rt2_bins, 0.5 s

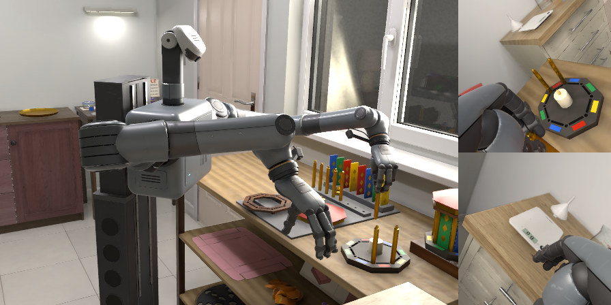R 500 -329 226, 0 0 -100, 85 -53 0, 96, tips 17 -13 122, 29 106 123, 6 107 125, -18 107 121. L 648 242 166, -1 -5 -100, -43 90 -4, 3, tips 16 -38 123, 24 -58 125, 6 -56 124, -14 -43 56. Base. Camera 601 -1248 665, -28 92 -27, 96 29 2

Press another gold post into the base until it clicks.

0 128 128 128 128 128 128 0 128 128 128 128 128 128 128 128 128 128 128 128 167 44 127 125 129 152 255 128 128 128 128 128 128 128 128 128 128 128 128 128 128 128
